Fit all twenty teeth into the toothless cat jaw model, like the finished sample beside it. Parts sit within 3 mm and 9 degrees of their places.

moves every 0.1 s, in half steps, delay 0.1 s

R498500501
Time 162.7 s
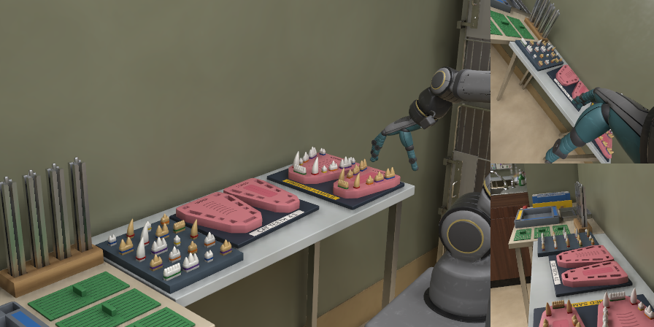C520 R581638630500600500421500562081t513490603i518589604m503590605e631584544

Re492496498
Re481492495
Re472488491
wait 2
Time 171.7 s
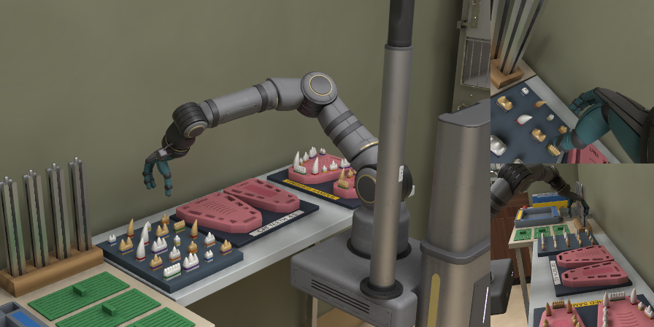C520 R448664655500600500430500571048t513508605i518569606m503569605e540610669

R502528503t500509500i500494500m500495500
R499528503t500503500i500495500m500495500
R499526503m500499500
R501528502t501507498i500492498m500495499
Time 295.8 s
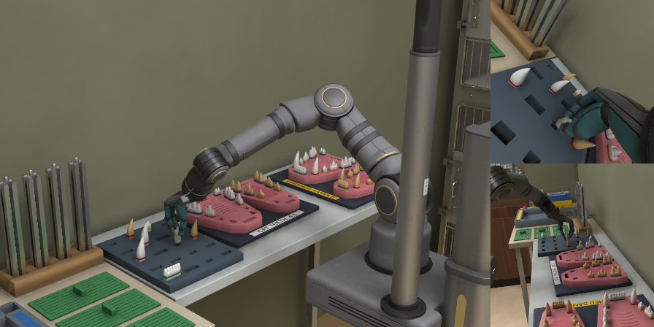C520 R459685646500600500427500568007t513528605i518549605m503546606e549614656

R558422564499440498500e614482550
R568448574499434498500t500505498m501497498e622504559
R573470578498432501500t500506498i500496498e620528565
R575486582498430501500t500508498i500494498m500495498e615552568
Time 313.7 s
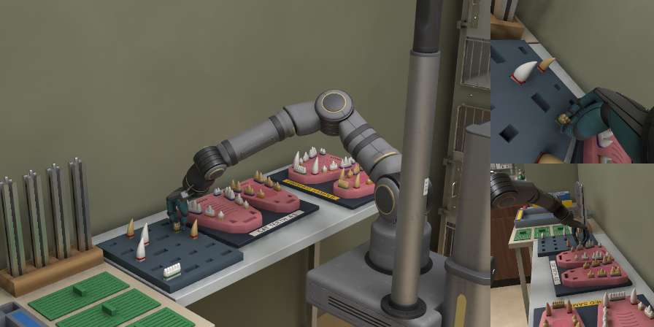C520 R458692665500600501430500571008t513528605i518548606m503549605e551619662

R505468504t501508498m500498499
R520440511
R541418523e555458503
R571408540e586448506
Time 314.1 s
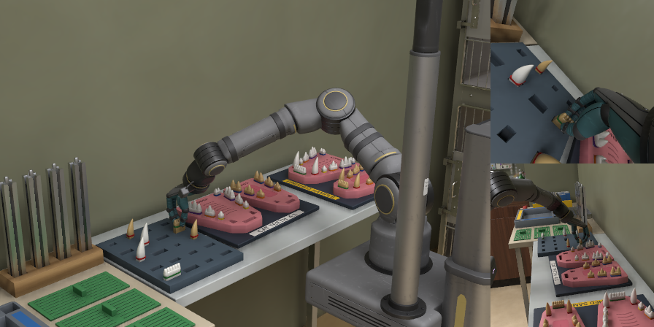C520 R459689665500600501430500571008t513529604i518549605m504550605e553618661

R600412553e612444507
R623434565499498498500
R639460572
R648482576499498498500e645468495
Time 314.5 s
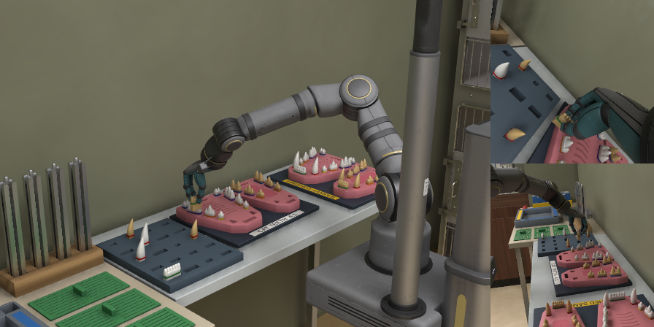C520 R471675672500600501430499571008t513529605i518549605m504550605e568609662

R651494577e647482491
R651498577497498499500e645498488
R651500577e644508482
R651502577e640522479
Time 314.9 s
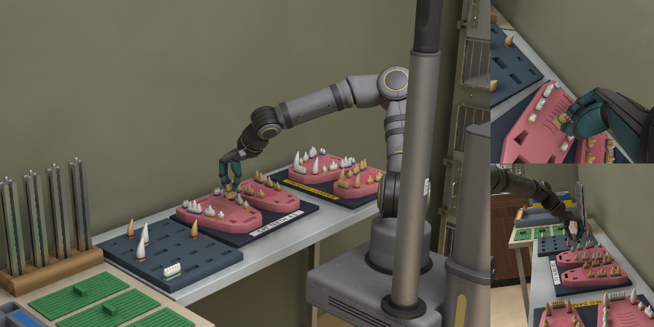C520 R493673683500600500429500570008t513529605i518549605m504550605e590605661

R649508578500498500500
R640528574
R626546566500498500500
R598554550
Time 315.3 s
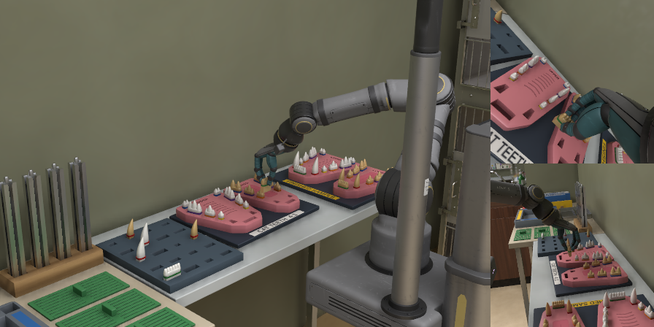C520 R516674694500600499428500570008t513529605i518549605m504550605e610609658

R569550536
R540536521
hold
hold
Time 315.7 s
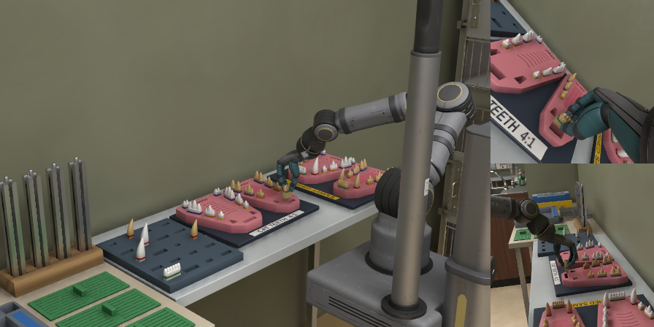C520 R529682701500600499428500569008t513529605i518549605m504550605e619614656

hold
hold
hold
R500502500501500497500
R501504502503502494500
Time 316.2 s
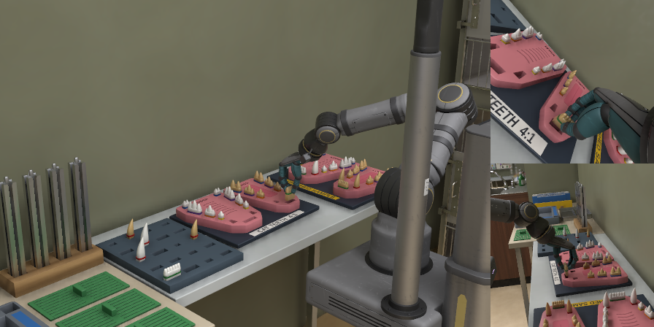C520 R530683701500600499428500569008t513529605i518549605m504550605e620614655

R501508502e490496503
R500512500501502495500e491498505
R500514500e497502506
R500514500
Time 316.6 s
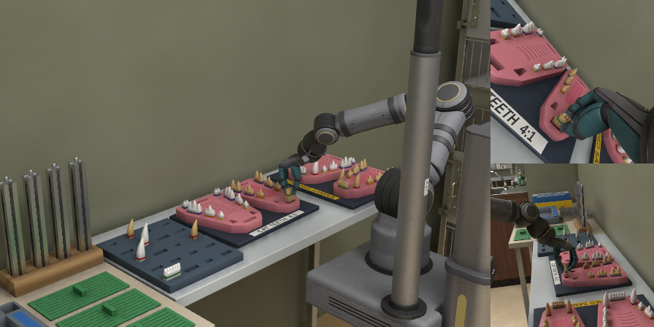C520 R530684701503600501428502570008t513529605i518549605m504550605e618613656

R500514500
R500514500
R500514500
R500512500
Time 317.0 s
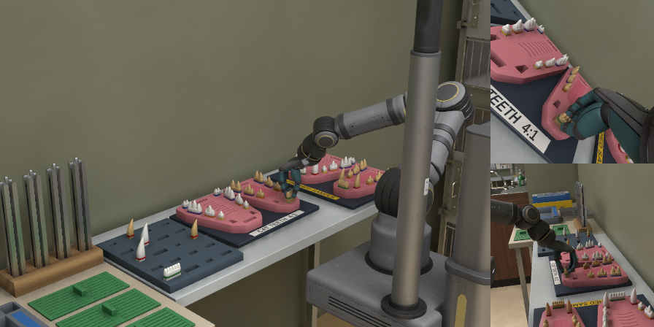C520 R530687701503600500429502570008t513529605i518549605m504550605e618613657

R500512500
R500514500
R500512500
hold
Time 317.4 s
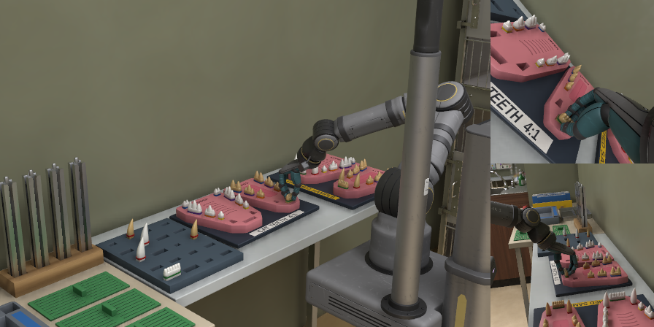C520 R530689701503600500429502570008t513529605i518549605m504550605e617614657

hold
Rt502508498i499494498m500497499
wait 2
Rt501504499i500497499m500498499
R500498500t499500500i501500500m501500500
Rt500499500i500501500m500501500
Rt500498500i500502500m500502500
R498496501t500498500i500502500m500502500
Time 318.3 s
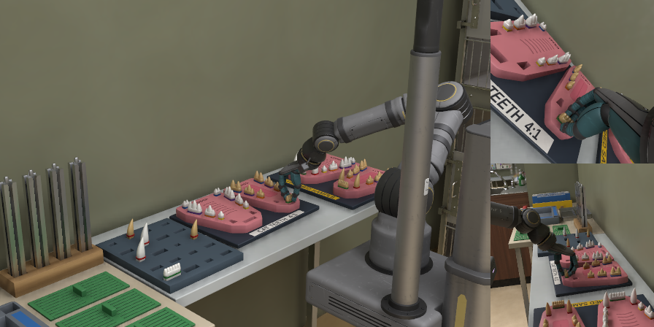C520 R530689701503600500429502570010t513528605i519550606m504551606e617614657

R497494499t500497500i500503500m500503500
R491486492t500492500i500508500m500508500
R481474479t500488500i500512500m500512500
R460454454i499511500
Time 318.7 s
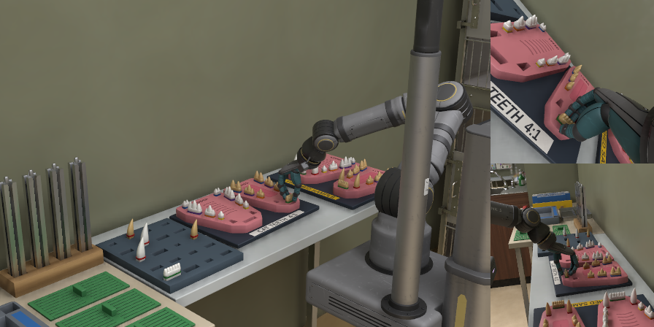C520 R530688701503600500429502570017t513525605i518554606m504554605e617613657

R438440429e469468490
R416446403e448460493
R401462384e427456498
R394480372501502502500e407454498
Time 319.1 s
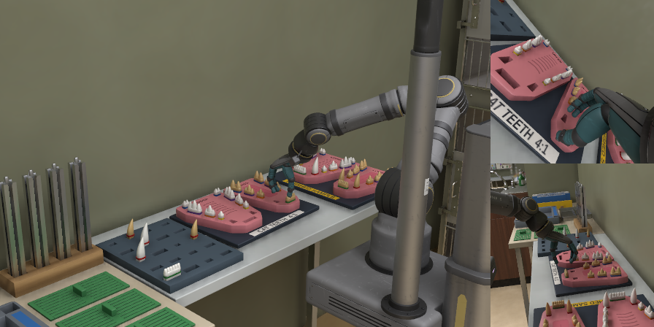C520 R522681692503600501429502570037t512515605i518565606m504564606e613609656

R391492367
R392498364
R393500363499500503500
R395498362e375472480
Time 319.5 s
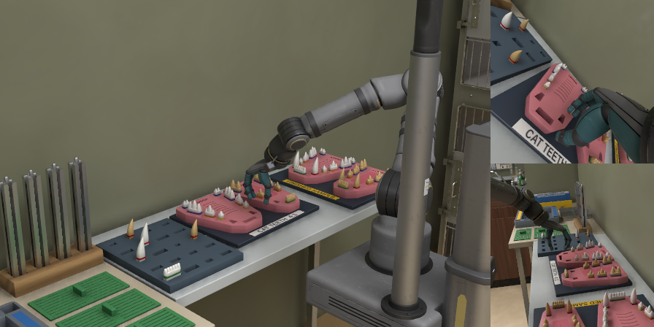C520 R506679673503600501429501571038t512515605i518565606m504565606e598602655

R397498361e373482476
R399498360499502503500e372494474
R398498358e369506474
R399498357e367518470
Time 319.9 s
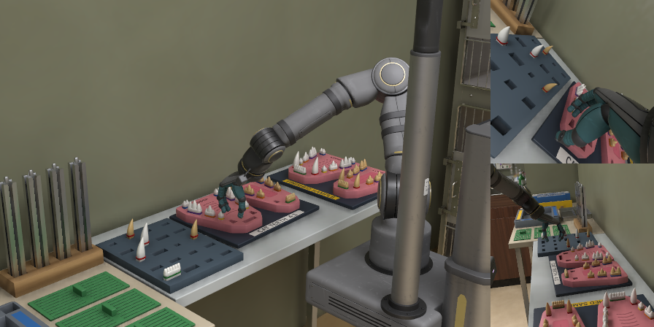C520 R490679652502600501430501571038t512515605i518565606m504565606e578598652

R400498355e368528467
R402500354499500503500e369538460
R406500353e373546451
R413502361e382548443
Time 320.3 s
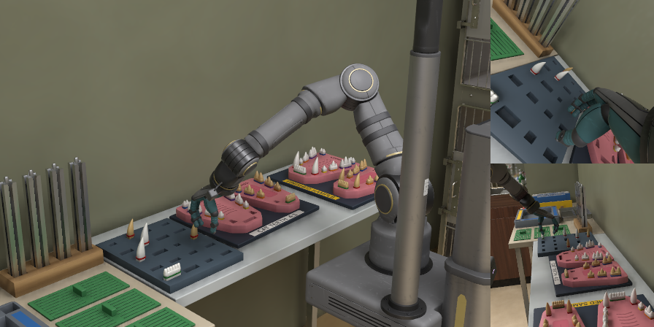C520 R474678631502600501430501572038t512515605i518565606m504565606e558602648

R424500376e399548441
R441500402
R460500431
R477500460
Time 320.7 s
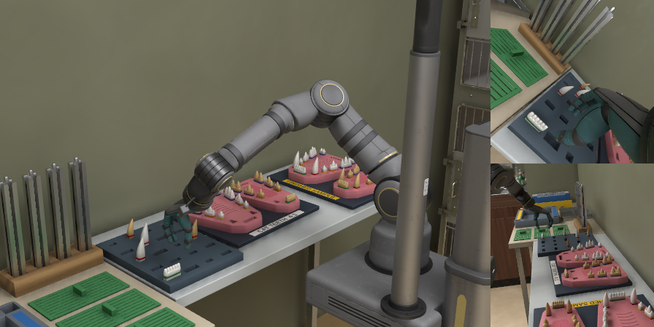C520 R461678611501600501430500572038t512515605i518565606m504565606e542609640

hold
R496498493
hold
hold
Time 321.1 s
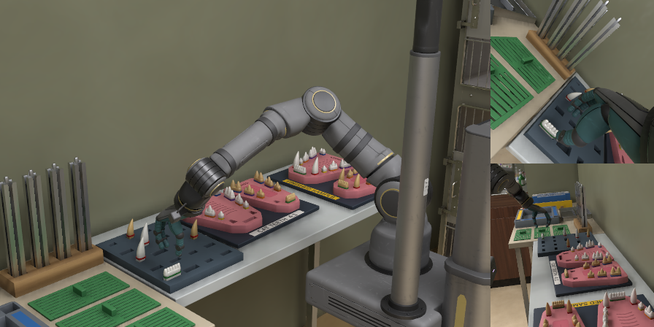C520 R458679606501600501430500572038t512515605i518565606m504565606e538611636

hold
hold
hold
R502498503
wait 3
R501524502499500503500t500504500i500496500m500497500
R502550503t500506500i500494500m500495500
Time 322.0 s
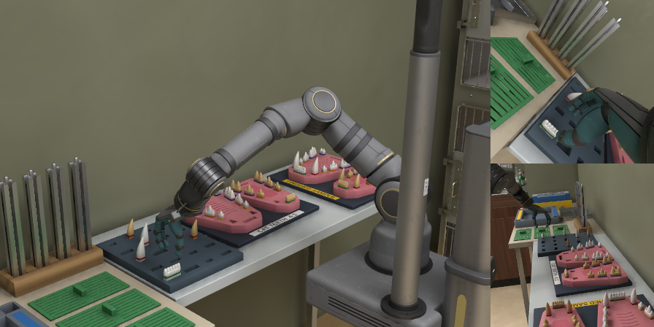C520 R458678606501600501430500572038t512515605i518565606m504565606e538611636

R502570503t500506500i500494500m500494500
R501572502t500506500i500494500m500494500
R501556502t500505500i500494500m500494500e481526504
R503538501t500505500i500494500m500494500
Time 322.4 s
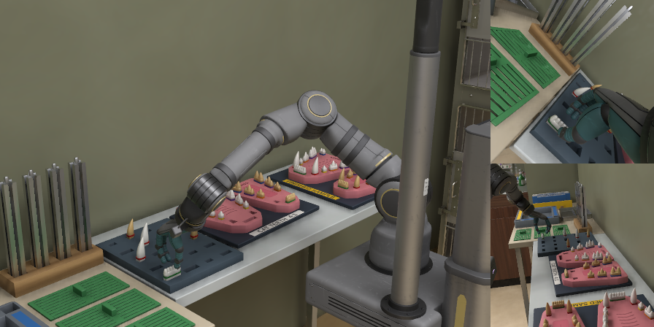C520 R458688606500600500430500572024t513521605i517558606m504558606e536613637

R501518502t500505500i500494500m500494500
Rt500505500i500493500m500494500
Rt500505500i500493500m500494500
Rt500506500i500493500m500494500
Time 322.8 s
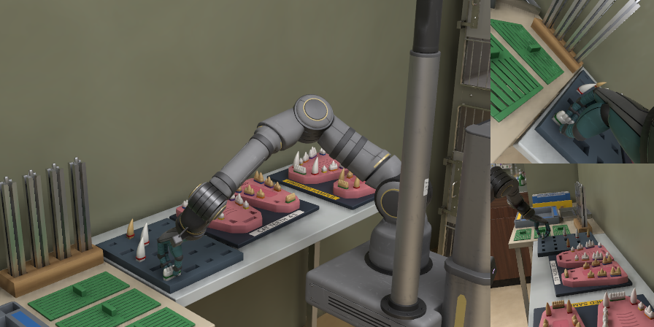C520 R458692606500600500430500572011t513527605i518550606m504551606e534616637

Rt500501499i500498499m500494499
Rt500505498i500496498m500499499
R501498502t501510496i500494497m500499498
R502486503i500495498
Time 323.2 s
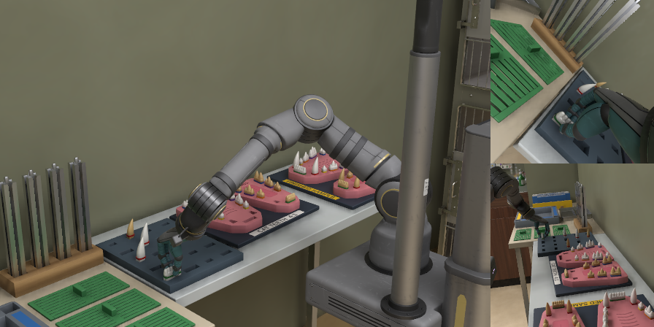C520 R458692606500600500430500572009t513527605i518548606m504548606e534616637

R504468507t501509498m500498499
R514442520m500497499
R526424538
R545426566
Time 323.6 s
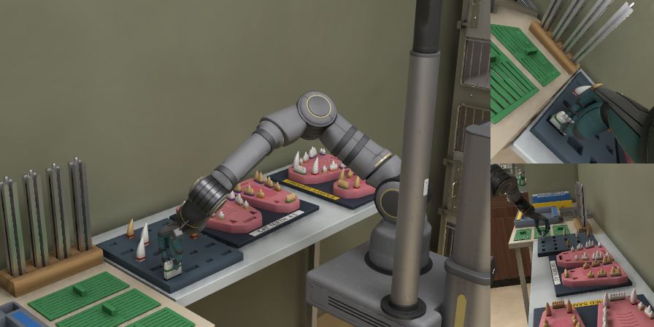C520 R459687608500600500430500572008t513528605i518548606m504549605e536614637

R560440592e591442547
R576464616499498498500e607444554
R584482629e617450550
R590492635e623454542
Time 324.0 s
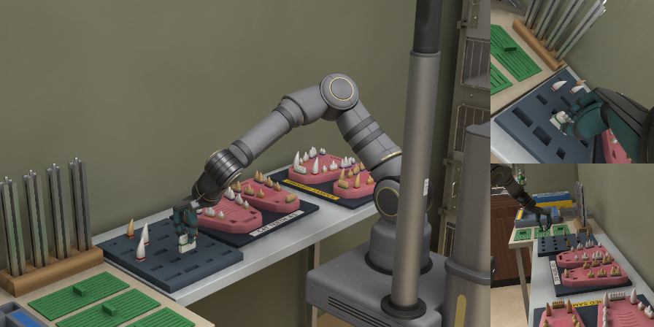C520 R468678621499600500430500571008t513528605i518548606m504549605e549605643

R593498638500498500500e626462531
R593500638e626472527
R594500640502498499500e624482523
R593500641e620494523
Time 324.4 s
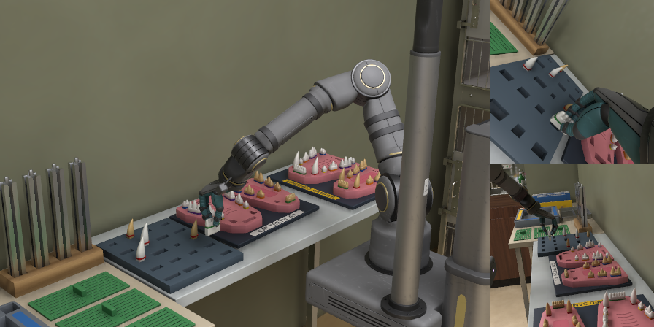C520 R482677641499600500429500570008t513528605i518548606m504549605e568599649

R592502639501498497500e616506525
R587510630e605514525
R577520617
R562528591
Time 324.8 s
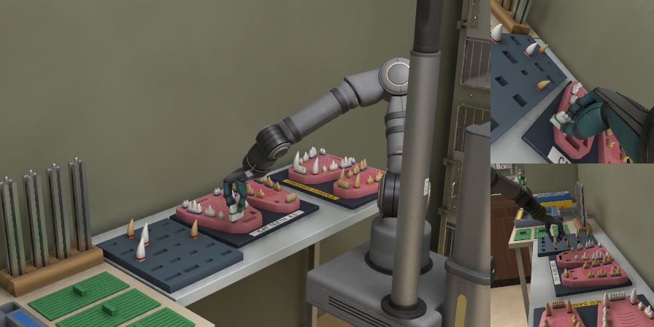C520 R495678662500600500428500569008t513528605i518548606m504549605e585598653

R544532565500500500500
R525524539
hold
R505506509
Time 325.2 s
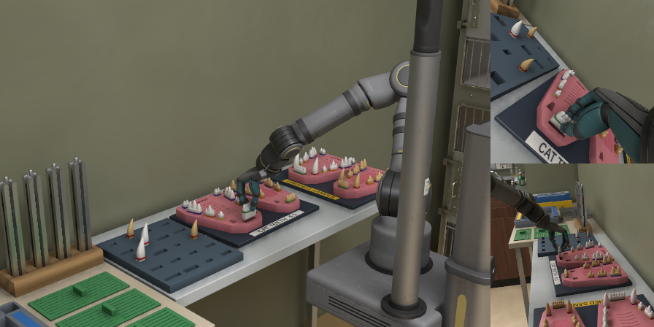C520 R502683672500600500428500569008t513528605i518548606m504549605e593601655

hold
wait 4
R497500499
hold
hold
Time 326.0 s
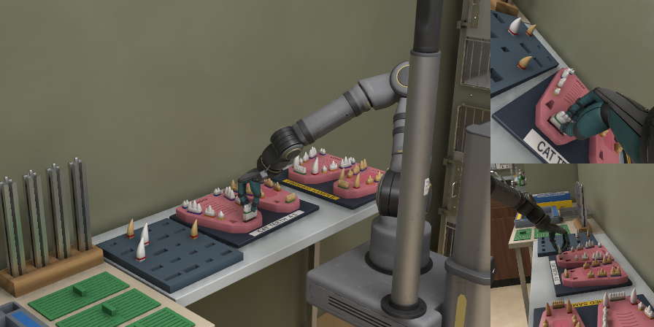C520 R502683672500600500428500569008t513528605i518548606m504549605e593601655

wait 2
R501500502
R499504503502502499500
R500506504501504497500
R499510503
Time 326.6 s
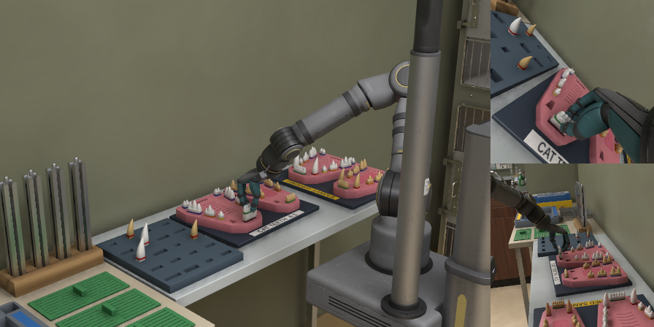C520 R502683672500600500428500569008t513528605i518548606m504549605e593601655

R499512503
R498512501
R501514502
R501514502
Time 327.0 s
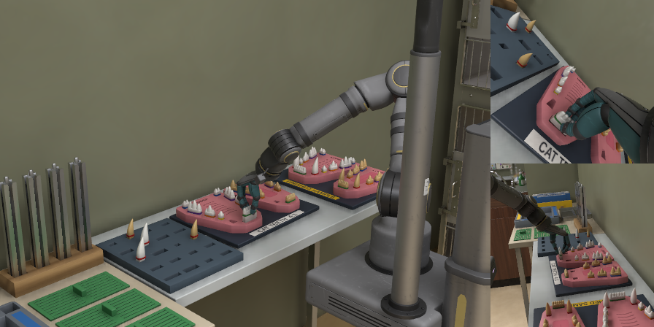C520 R502685672501600500429501570008t513528605i518548606m504549605e591601656

R500514500
R500514500
R500514500
R500512500
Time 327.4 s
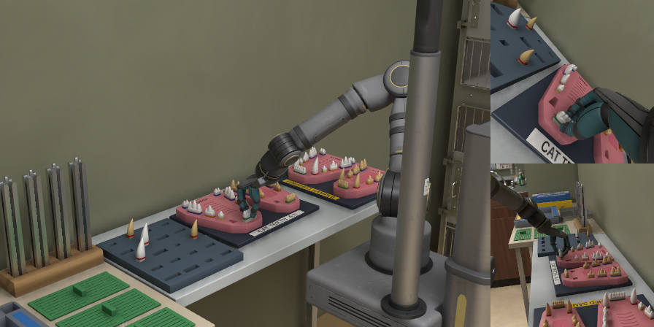C520 R502687672501600500429501570008t513528605i518548606m504549605e590601656

R500510500
hold
hold
hold
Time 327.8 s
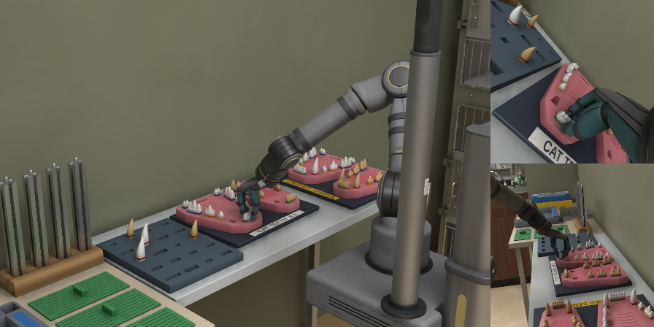C520 R502689672501600500429501570008t513528605i518548606m504549605e589601657

Rt501506498i499496499
Rt500502500i500499500m500499500
R501498502t500499500i500501500m500501500
R501496502t500499500i500501500m500502500
Rt500498500i500502500m500502500
R498494501t500498500i500503500m500503500
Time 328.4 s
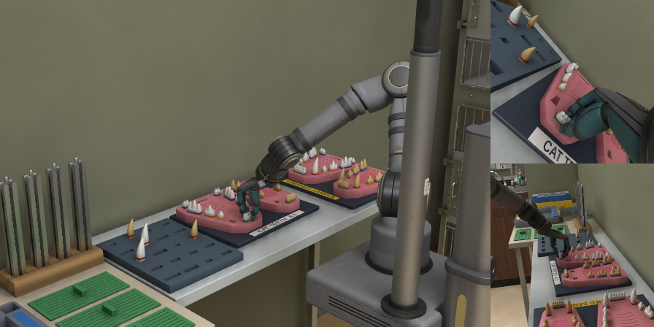C520 R502689672501600500429501570011t512526605i518549606m504550606e589601657

R498486501t500495500i500506500m500506500
R495474499t500490500i500511500m500510500
R483456491t500487500i500514500m500513500
R464442482t500490500
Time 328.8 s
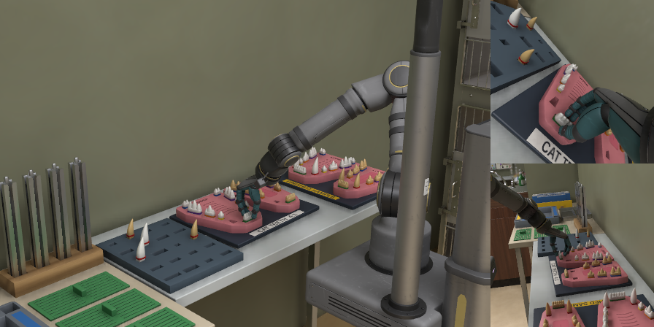C520 R502687672501600500429501570021t512522605i518555606m504556606e590601656

R437448467499502503500t500495499e461498500
R410464452e428504507
R388480442e398514511
R377492435e380524509
